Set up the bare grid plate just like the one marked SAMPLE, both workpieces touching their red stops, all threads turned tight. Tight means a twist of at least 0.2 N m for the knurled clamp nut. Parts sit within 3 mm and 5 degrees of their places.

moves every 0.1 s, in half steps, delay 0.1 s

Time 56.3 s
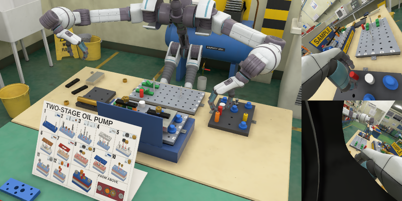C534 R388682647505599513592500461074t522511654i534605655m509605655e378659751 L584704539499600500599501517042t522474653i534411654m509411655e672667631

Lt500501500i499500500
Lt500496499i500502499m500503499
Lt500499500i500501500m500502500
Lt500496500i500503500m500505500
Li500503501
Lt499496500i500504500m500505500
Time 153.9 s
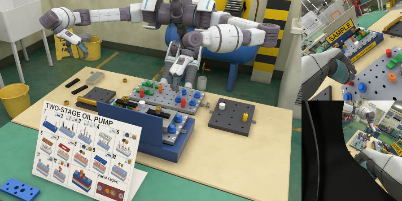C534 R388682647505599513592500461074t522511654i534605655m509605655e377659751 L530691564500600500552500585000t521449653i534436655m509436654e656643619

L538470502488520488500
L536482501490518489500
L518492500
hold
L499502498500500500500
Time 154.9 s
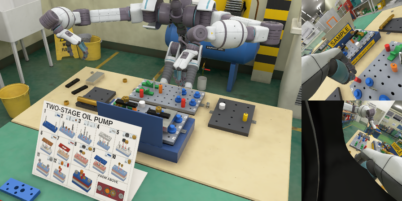C534 R388682647505599513592500461074t522511654i534605655m509605654e378659751 L537684564506600492562502578000t521449653i534435655m509437654e660641622

Lt499547502i490447499m499510451
Lt502540498i489459495m501498455
Lt501530495i492474494
Li496489497
hold
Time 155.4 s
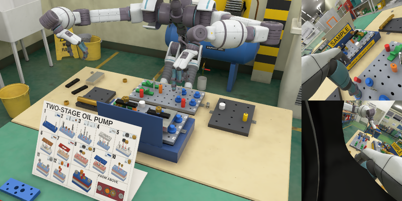C534 R388682647505599513592500461074t522511654i534605655m509605655e378659751 L536684564506600492562502579073t522504654i524375654m508447595e660641622

hold
L513498500496508495500t500496501i499508502
L527498501490514493500t500492501i499511502
L534498502488518493500t500489501i499513501e530496521
L531498501488518493500t500489500i500511500
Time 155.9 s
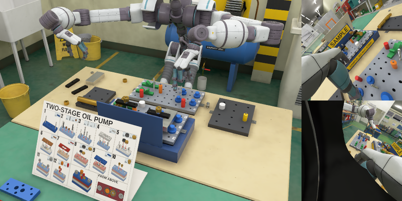C534 R388682647505599513592500461074t522511654i534605655m509605655e378659751 L539684564508599489566503575076t521509653i521378655m508446593e662642624

L529498502489518490500t500489500i500510500
L528502503489518490500t500489500i500510500
L529502500488518493500t500489500i500511500
L529502500487518495500t500489500i500511500
L529500502487518495500t500490500i500511500
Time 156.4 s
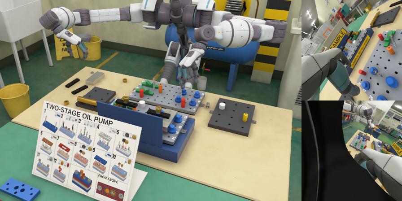C534 R388682647505599513592500461074t522511654i534605655m509605655e378658751 L546684563513596477577505564052t521493653i521394655m508446593e670642629

L528502503486518493500t500490500i501511500
L528502503486518493500t500491500i501511500
L525504502487518495500t500491500i501511500
L527504501488518497500t500490500i500505500
L528504503487518495500t500490500i500505500
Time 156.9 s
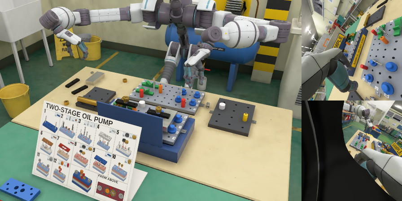C534 R388682647505599513592500461074t522511654i534605655m509605655e378658751 L554684563512592462586509550028t521477653i522411655m508446593e678645636

L528506503485518496500t500500499
L528508503486518498500t500496499i501510499m500500498
L527510501486518498500t500498500i500502500m501500500
L527510501486518498500
L527514501487518500500t500497500m500500501
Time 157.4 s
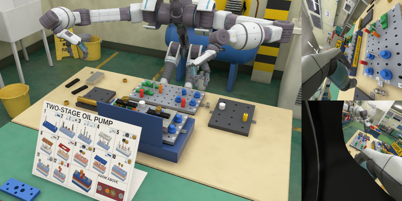C534 R388682647505599513592500461074t522511654i534605655m509605655e378658751 L561685563507585448594512532014t521468653i523422654m508446592e686648644

L525516502487518500500t500497499i500504499m500500499
L525518502485518500500t500499500i500499500m499500500
L525520502485520500500t500499500i500499500
L523522502486520502500t500500501
L522526501486518502500
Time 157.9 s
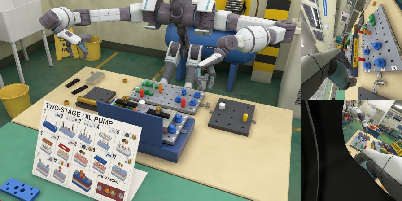C534 R388682647505599513592500461074t522511654i534605655m509605655e378658751 L567689563497577436598514513012t521465653i523420655m508446593e694651654

L520530500486518502500
L518532500486518502500
L516534501486518504500
L514536502486518504500
L512540501486518504500
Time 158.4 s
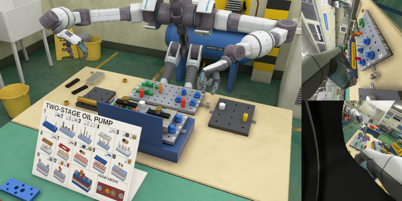C534 R388682647505599513592500461074t522511654i534605655m509605655e378658751 L572695562486568429598517497012t521465653i523419655m508446593e699653662

L509540500486518504500
L506540499490514502500
L504538500493510503500
L503536501495508503500
L502530499
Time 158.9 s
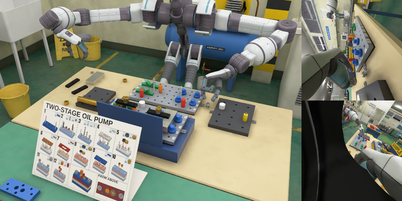C534 R388682647505599513592500461074t522511654i534605655m509605655e378658751 L574706562472559424596520480012t521465653i523419655m508446593e701655665

L500516500
hold
hold
hold
hold
L500510500500502500500
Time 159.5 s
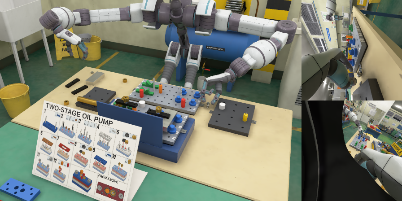C534 R388682647505599513592500461074t522511654i534605655m509605655e378658751 L574710562471558424596520478012t521465653i523419655m508446593e701656665

L500518500
L501522502
L500520500
L500518500
L500514500
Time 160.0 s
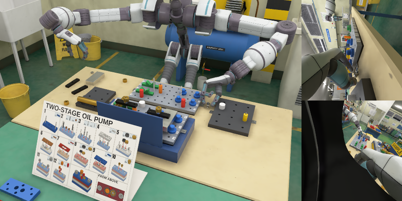C534 R388682647505599513592500461074t522511654i534605655m509605654e378658751 L574714563470558424595520478012t521465653i523419655m508446593e701657664

L500510500
L500508500
hold
Lt501503500
hold
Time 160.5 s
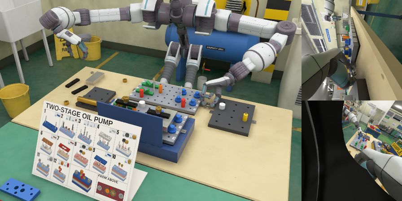C534 R388682647505599513592500461074t522511654i534605655m509605655e378658751 L574716563470558424595520478009t521462653i523419655m508446593e700658664

Lt501504500
Lt501505501
Lt501506501
Lt501502501i500501500
Lt500497500i500504500
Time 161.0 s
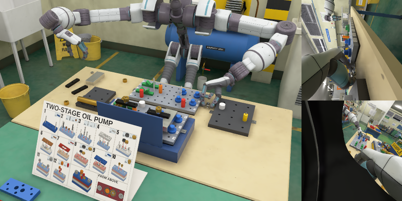C534 R388682647505599513592500461074t522511654i534605655m509605655e378658751 L574716563470558424595520478009t521462653i523419655m508446593e700658664

hold
L500502500t500497500i500504500
Lt500497501i500499500
Lt501498500i501504499m500500499
Lt501494498i501509498m501500496
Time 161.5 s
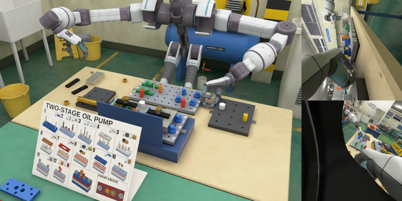C534 R388682647505599513592500461074t522511654i534605655m509605655e378658751 L574716563470558424595520478005t521459653i523422655m508446593e701658664

Lt502490496i502513496
Lm500500496
L500496500t502488497i502512497m500500496
L500492500m500500496
L500484500t501488497m500500496
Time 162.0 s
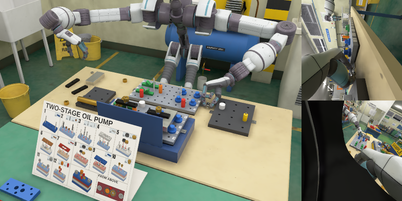C534 R388682647505599513592500461074t522511654i534605655m509605655e378658751 L574716563470558424595520478003t521459653i524425654m509446588e700658664

L500478500m500500496
L500470500
L499466498m500500496
L500476500
hold
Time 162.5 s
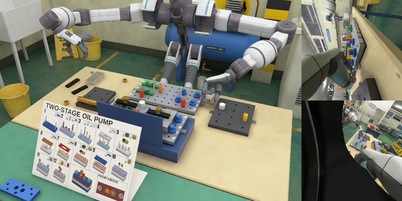C534 R388682647505599513592500461074t522511654i534605655m509605655e378658751 L574710562470558424595520478003t521458653i524425655m509446582e701657665

Lm500499498
hold
L500498500502500499500
L496488500505496497500
Re499500498 L493478499510492498500e496484491
L493472499512488497500
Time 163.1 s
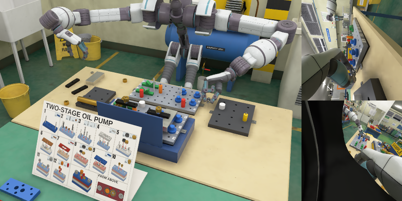C534 R388682647505599513592500461074t522511654i534605655m509605655e378658751 L574708563471560425596520479003t521458653i524425655m509445578e701656665

L488466499517482494500
L479466499522478494500
L474468497522476496500
L470470496525474497500
L466476498528474498500
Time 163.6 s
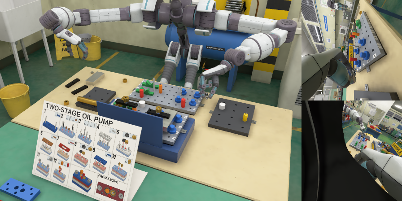C534 R388682647505599513592500461074t522511654i534605655m509605655e378658751 L570701563485572432598518497003t521458653i524425655m509444578e698652659

L465478496528472498500
L465484496527472501500
L465486496528472503500e462480452
L466490498528474503500e460478452
L467488496526474503500
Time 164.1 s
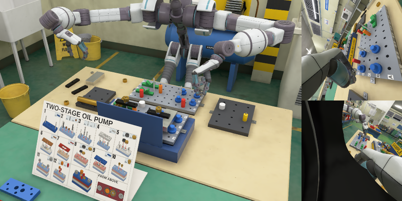C534 R388682647505599513592500461074t522511654i534605655m509605655e378658751 L562697563500587450596514525003t521458653i524425655m509444578e688649647

L468494497527474505500
L467492496526474508500
L470496496526474508500
L471496496525472511500
L471496496523472511500
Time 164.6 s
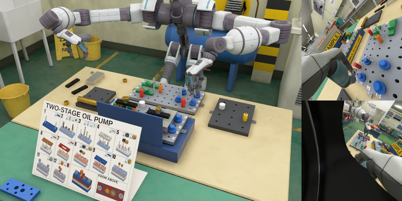C534 R388682647505599513592500461074t522511654i534605655m509605654e378659751 L554695563504596474586510549003t521458653i524425655m509444578e679645636

L472498497524474513500
L472500497522474514500
L472500497523474516500e482494484
L474500497521474517500
L474498497519474518500
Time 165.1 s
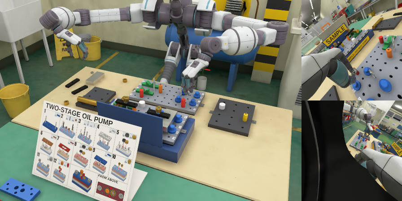C534 R388682647505599513592500461074t522511654i534605655m509605655e378659751 L547695563498600494572506569003t521458653i524425655m509444578e672645630

L472502497520474519500
L472502497518474520500
L473504499516474521500
L473504499517472523500
L471506500515472524500
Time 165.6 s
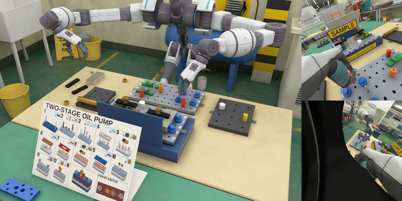C534 R388682647505599513592500461074t522511654i534605655m509605655e378659751 L538695563478597511551502586003t521458653i524425655m509444578e669646628

L471510500514474525500e496508497
L470512501512474525500
L468514502512474525500
L469524504510474526500
L472536502508474527500
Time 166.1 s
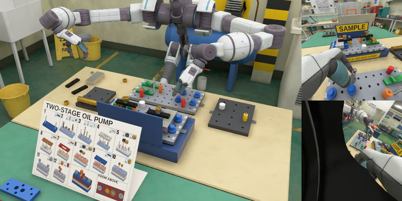C534 R388682647505599513592500461074t522511654i534605655m509605655e378659751 L529698564455588516529498596003t521458653i524425655m509444578e668650627

L481542502506478522500
L492544502504486514500
L498536501501494506500
L500520500
hold
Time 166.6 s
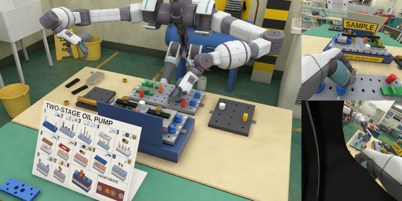C534 R388682647505599513592500461074t522511654i534605655m509605655e378659751 L524706564440579512514495599003t521458653i524425655m509444578e668657627

hold
L499502503
L499504503t503488496
L499506503
L500506500
L500506500
